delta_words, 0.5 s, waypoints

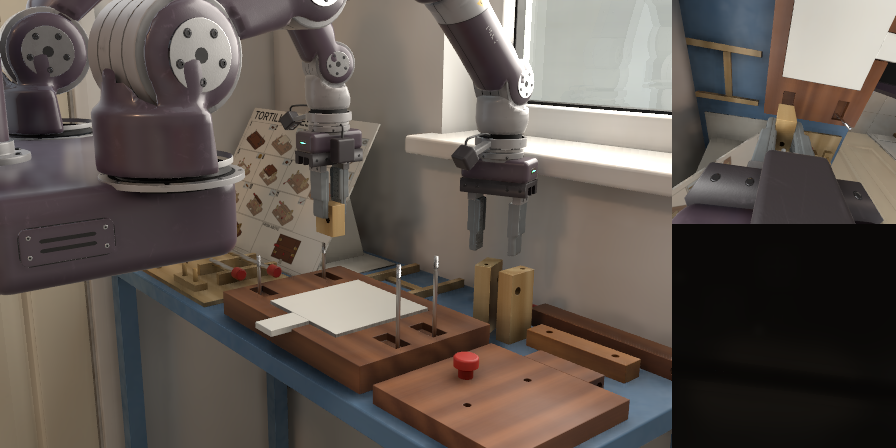R 223 283 1030, -1 100 -1, 84 0 -54, 46. L -12 259 1158, 0 100 1, -81 1 -58, 23. Base. Camera 409, 0 24 97, 100 1 0

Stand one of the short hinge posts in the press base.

R away 1 L left 3 down 7 near 3 close 23 B500500500
